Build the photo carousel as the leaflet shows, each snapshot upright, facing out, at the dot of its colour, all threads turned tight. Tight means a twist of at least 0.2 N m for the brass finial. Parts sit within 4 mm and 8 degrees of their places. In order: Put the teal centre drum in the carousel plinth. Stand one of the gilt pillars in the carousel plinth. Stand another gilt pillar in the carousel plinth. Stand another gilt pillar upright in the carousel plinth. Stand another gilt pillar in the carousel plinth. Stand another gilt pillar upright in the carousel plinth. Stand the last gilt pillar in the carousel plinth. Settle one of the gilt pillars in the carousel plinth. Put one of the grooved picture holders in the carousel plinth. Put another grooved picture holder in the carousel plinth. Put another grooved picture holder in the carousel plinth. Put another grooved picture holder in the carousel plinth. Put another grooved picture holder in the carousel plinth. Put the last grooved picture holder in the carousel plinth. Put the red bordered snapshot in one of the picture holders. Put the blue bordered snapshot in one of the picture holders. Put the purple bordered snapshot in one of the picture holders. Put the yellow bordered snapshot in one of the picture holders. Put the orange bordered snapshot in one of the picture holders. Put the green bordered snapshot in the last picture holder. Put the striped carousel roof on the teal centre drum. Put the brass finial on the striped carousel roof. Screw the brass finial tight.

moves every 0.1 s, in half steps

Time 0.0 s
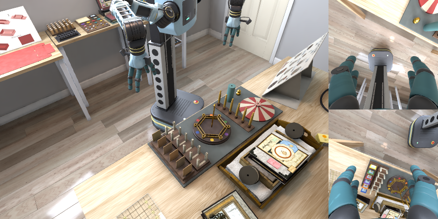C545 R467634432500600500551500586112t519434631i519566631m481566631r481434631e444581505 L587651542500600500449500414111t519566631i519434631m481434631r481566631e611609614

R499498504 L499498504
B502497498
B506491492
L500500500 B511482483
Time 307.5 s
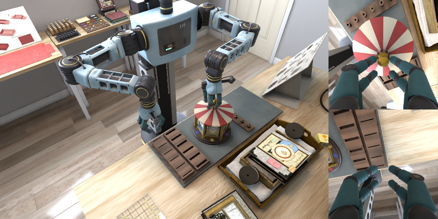C545 R474671396500600500409500458022t519481631i519519631m481519631r481481631e403610423 L541664421500600500524500403026t518521631i519479631m481479631r481521631e587616482

L511500482498364500500
L514500485500364500500
L518498488500364500500
L518498492500364500500
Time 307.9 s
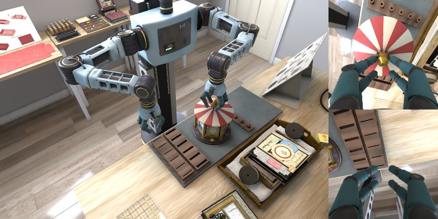C545 R474671396500600500409500458022t519481631i519519631m481519631r481481631e403610423 L543664418500600501586500450026t518521631i519479631m481479631r481521631e586616481

L522498495498364500500
L522498502498364500500
L524500504498368500500
L519500507500382500500
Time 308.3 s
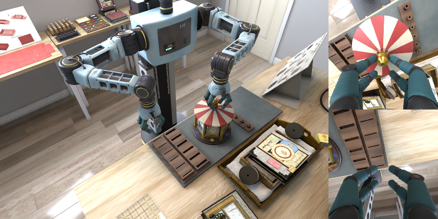C545 R474671396500600500409500458022t519481631i519519631m481519631r481481631e403610423 L547664418500600500597500526026t518521631i519479631m481479631r481521631e587617482

L515500508500404500500
L508498508500440500500
L504498507500470500500
hold
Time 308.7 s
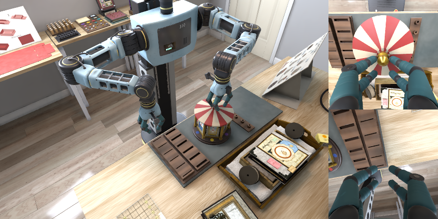C545 R474671396500600500409500458022t519481631i519519631m481519631r481481631e403610423 L548664418500600500582500558026t518521631i519479631m481479631r481521631e588617483

hold
hold
Lt500495500i500506500m500505500r500495500
hold
Lt500495500r500495500
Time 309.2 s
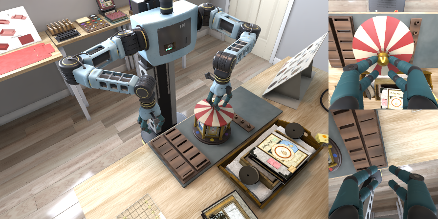C545 R474671396500600500409500458022t519481631i519519631m481519631r481481631e403610423 L548664418500600500581500558020t518517631i519481632m481483631r481518631e588618483

L501500502i500500499m500505500r500495500
Lt500501500m500505500r500495500
Lt500501500i500500499r500495500
Lm500505500r500495500
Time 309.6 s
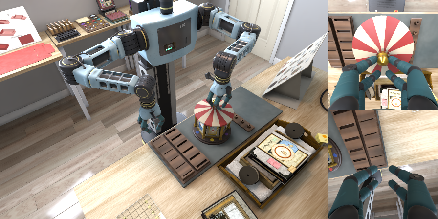C545 R474671396500600500409500458022t519481631i519519631m481519631r481481631e403610423 L548664418500600500581500558021t518518631i519480631m481487631r481513631e588618483

Lm500505500r500495500
Lr500495500
Lm500505500r500495500
Lm500505500r500495500
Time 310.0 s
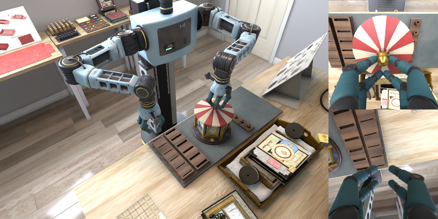C545 R474671396500600500409500458022t519481631i519519631m481519631r481481631e403610423 L548664418500600500582500558021t518518631i519480631m481493631r481507631e588618483

Lt500494498i500509498m500507497r500492497
L500500502500504500500i500509497r500493496
L498502501500528500500t500493498i500509497m500507496r500492496
L492504498500556500500
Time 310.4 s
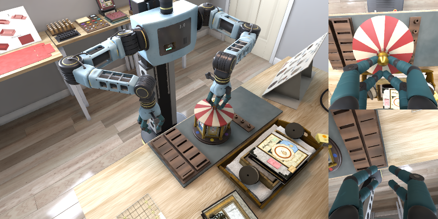C545 R474671396500600500409500458022t519481631i519519631m481519631r481481631e403610423 L548664418500600501586500551015t518515630i519484630m481494631r481506631e588617483

L486504497500590500500
L482504497500614500500
L479504501500630500500
L478504505500636500500
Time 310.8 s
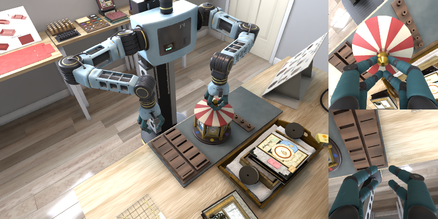C545 R474671396500600500409500458022t519481631i519519631m481519631r481481631e403610423 L545664417500600501599500488015t518515630i519484630m481494631r481506631e586617482

L479502511500638502500
L482502516500638502500
L485504519500636502500
L486504521498636500500
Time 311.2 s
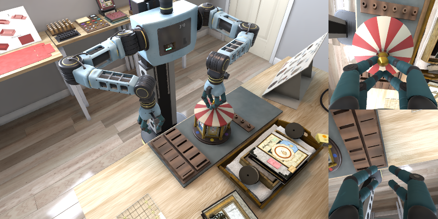C545 R474671396500600500409500458022t519481631i519519631m481519631r481481631e403610423 L541664419500600501561500421014t518515630i519484630m481494631r481506631e586616481

L492504525500636500500i500508498m500508496r500492496
L496504526500638502500i500506499m500507497r500493497
L501504527501638502500
L506504526501638502500
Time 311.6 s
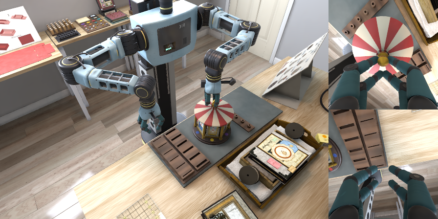C545 R474671396500600500409500458022t519481631i519519631m481519631r481481631e403610423 L540664423500600500485500401014t518515630i519484630m481494630r481506631e588615483

L510504525500636500500
L513504524500636500500
L517504521500636500500
L520504518502638500500
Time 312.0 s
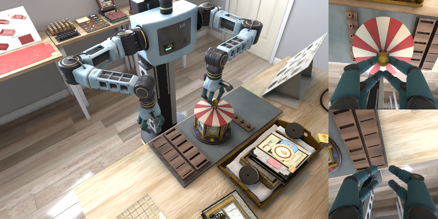C545 R474671396500600500409500458022t519481631i519519631m481519631r481481631e403610423 L542664426501600499419500442014t518515630i519484630m481494630r481506631e591615485

L524504512502638500500
L525504508502638500500
L526504504502636500500
L525504500502636500500
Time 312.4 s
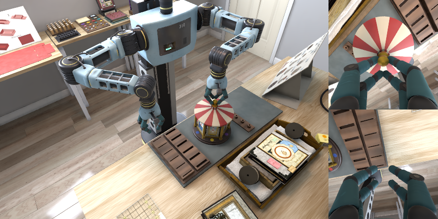C545 R474671396500600500409500458022t519481631i519519631m481519631r481481631e403610423 L546664427500600499402500518014t519515630i519484630m481494630r481506631e593614487

L524504494502636500500
L521504491500638500500
L520504487500638500500
L517504484500638500500
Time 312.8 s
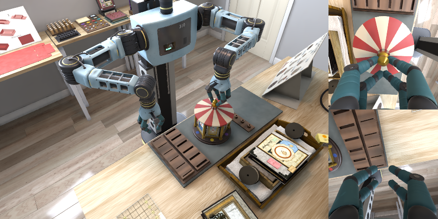C545 R474671396500600500409500458022t519481631i519519631m481519631r481481631e403610423 L549664425499600500445500584014t519515630i519484630m481494630r481506631e594614488

L511504482500636498500
L505504481500634498500
L502504484500618498500
L499504487500598500500
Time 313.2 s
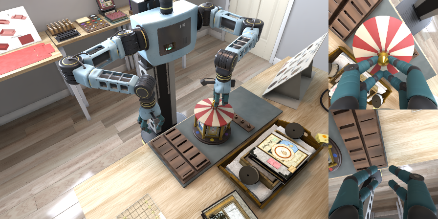C545 R474671396500600500409500458022t519481631i519519631m481519631r481481631e403610423 L550664422500600500517500599014t519515630i519484630m481494630r481506631e592614486

L500504494500562500500
hold
hold
L501504502
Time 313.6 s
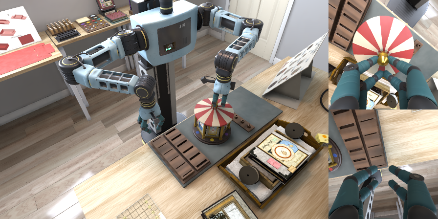C545 R474671396500600500409500458022t519481631i519519631m481519631r481481631e403610423 L550664421499600500536500593015t519515630i519484630m481494630r481506631e591613485

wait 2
L501502502t500498499i500503499m500504498r500497498
Lt500499500i500499500m500499500r500499500
L501500502t500502500i500498500m500498500r500502500
L501500502500496498500t500504500i500496500m500496500r500504500
L502500507500474498500t500508500i500492500m500488500r500513500
L503500511500446500500t500509500i500491500m500488500r500513500
L503498519498412500500i500494500
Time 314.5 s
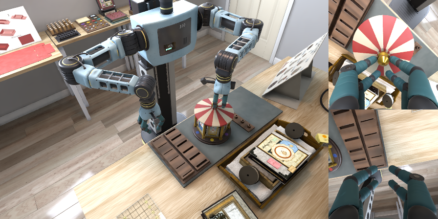C545 R474671396500600500409500458022t519481631i519519631m481519631r481481631e403610423 L550665421500600501524499597028t519522630i519477630m481484631r481515631e591613486

L500498523498386500500t500499500i500501500m500495500
L497498526498370500500
L494500523500366500500
L488500522500364500500r500501500
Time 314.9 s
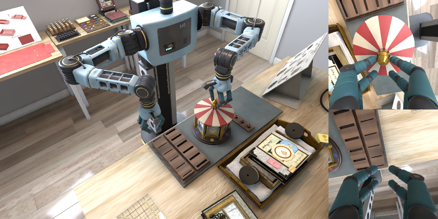C545 R474671396500600500409500458022t519481631i519519631m481519631r481481631e403610423 L550664425500600500455500589028t519522630i519478630m481480631r481520631e594614488

L485500519500364500500i500501501
L482498516500364500500t500500501
L481498512500364502500
L480498507500364502500
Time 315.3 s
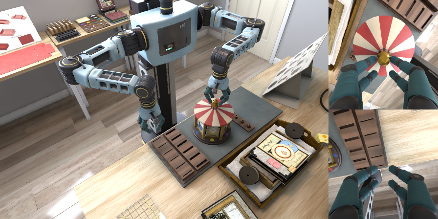C545 R474671396500600500409500458022t519481631i519519631m481519631r481481631e403610423 L547664427500600500405500530027t519521631i519478631m481479631r481521631e594614488

L479500503500364500500
L478500498500364500500
L479500495500364500500
L482498491498364500500
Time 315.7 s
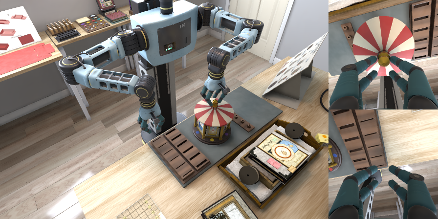C545 R474671396500600500409500458022t519481631i519519631m481519631r481481631e403610423 L543664427500600500412500452026t519521631i519478631m481479631r481521631e592615486

L485498488498364500500
L489498485498364500500
L492498482500364500500
L497500481500364500500
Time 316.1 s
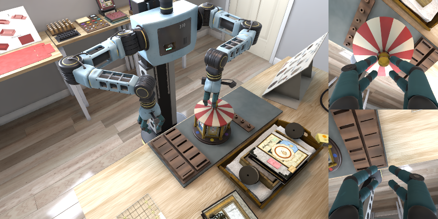C545 R474671396500600500409500458022t519481631i519519631m481519631r481481631e403610423 L541664424500600500474500404026t519521631i519479631m481479631r481521631e589615484

L501500480500364500500
L505500481500364500500e484512490
L508498484500364500500e486510490
L514498487500364500500
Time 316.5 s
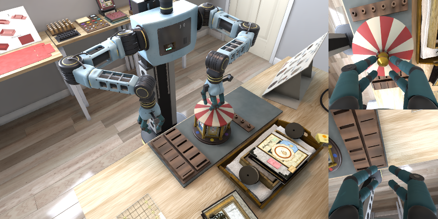C545 R474671396500600500409500458022t519481631i519519631m481519631r481481631e403610423 L541664420500600500542500409026t519521631i519479631m481479631r481521631e586616482

L518498488499364498500
L521498491499366498500
L522500495498366500500
L522500502500364500500
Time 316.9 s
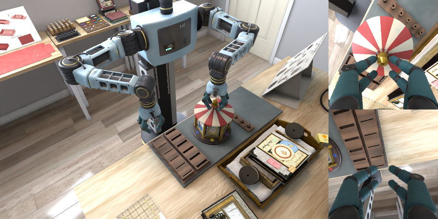C545 R474671396500600500409500458022t519481631i519519631m481519631r481481631e403611423 L544664418500600500597500477026t519521631i519479631m481479631r481521631e586616482

L521500505500366500500
L519498507500382500500
L515498508498404500500
L511498507498440500500
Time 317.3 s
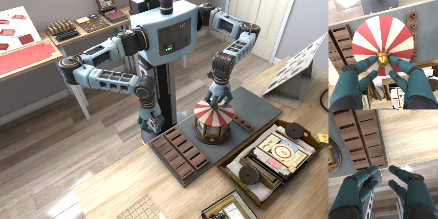C545 R474671396500600500409500458022t519481631i519519631m481519631r481481631e403611423 L548664418500600500589500546026t519521631i519479631m481479631r481521631e588617483

L505500505500470500500
hold
hold
hold
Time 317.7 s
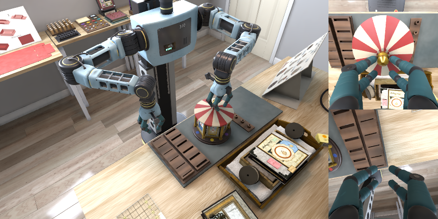C545 R474671396500600500409500458022t519481631i519519631m481519631r481481631e403611423 L548664418500600501582500558026t519521631i519479631m481479631r481521631e588617483

Lt500494500i500506500m500504500r500495500
L501498504
Lt500494500m500504500
Lt500499499i500500499m500504500r500495500
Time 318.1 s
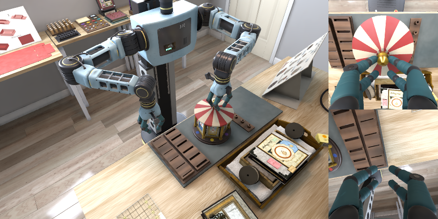C545 R474671396500600500409500458022t519481631i519519631m481519631r481481631e403611423 L548664418500600501582500557020t519517632i519481632m481483631r481517631e588617483

Lm500504500r500495500
Lm500504500r500495500
Lm500504500r500495500
Lm500504500r500495500
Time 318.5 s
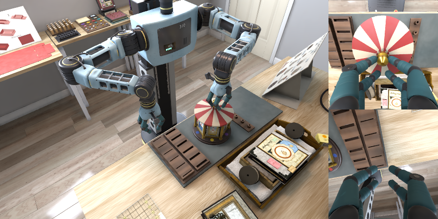C545 R474671396500600500409500458022t519481631i519519631m481519631r481481631e403611423 L548664419500600501582500557021t519517631i519480631m481488631r481511631e588617483

Lt500501500m500504500r500495500
Lm500504500r500495500
Lm500504500r500495500
Lm500504500
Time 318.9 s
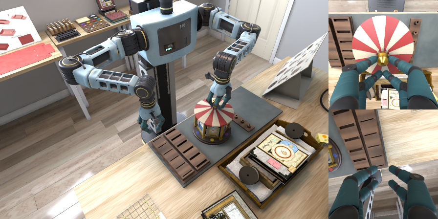C545 R474671396500600500409500458022t519481631i519519631m481519631r481481631e403611423 L548664419500600501582500557021t519518631i519480631m481491631r481506631e588617483

Lm500500501r500499500
Lt500489496i500517494m500516492r500484491
Lt500478490i500533483m500531479r500469478
Lt500481491i500530485m500529480r500472480
L501500502500504500500t500483492m500529481r500471480
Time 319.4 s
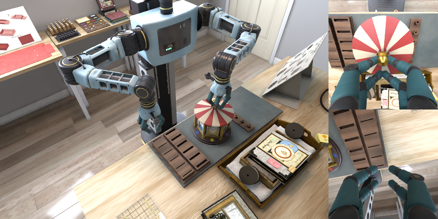C545 R474671396500600500409500458022t519481631i519519631m481519631r481481631e403611423 L548664418500600501582500557012t519513629i519485629m481494630r481504630e588617483

L498502501500526500500t500482492i500528485m500529480r500471480
L494504499500556500500t500482491i500529484m500530479r500470478
L486504497500590500500t500481491i500530483m500531478r500469478
L482504497500614500500t500480490i500531482m500532477r500468476
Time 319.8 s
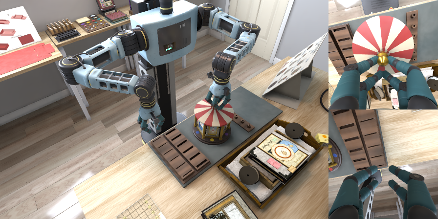C545 R474671396500600500409500458022t519481631i519519631m481519631r481481631e403611423 L547664418500600501594500534012t519513629i519485629m481494630r481504630e587617483

L479504501500630500500i500532481m500533476r500467475
L478504507498636500500t500479489i500533480m500534475r500467474
L479504511498638500500t500478489i500534479m500534474r500466473
L482504516500636500500t500478488i500535478m500535472r500465472
